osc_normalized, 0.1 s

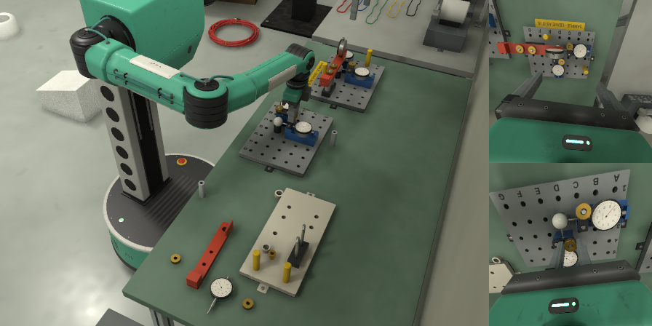R 532 83 89, -1 0 -100, -16 99 0, 25. L 551 502 273, 0 0 -100, 0 100 0, 110. Base. Camera 1019 -974 1028, -38 60 -71, 85 53 0

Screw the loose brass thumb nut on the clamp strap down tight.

[0.000, 0.002, -0.001, -0.001, 0.000, -0.332, 0.75, 0.000, 0.000, 0.000, 0.000, 0.000, 0.000, -1.00, 0.000, 0.000, 0.000]
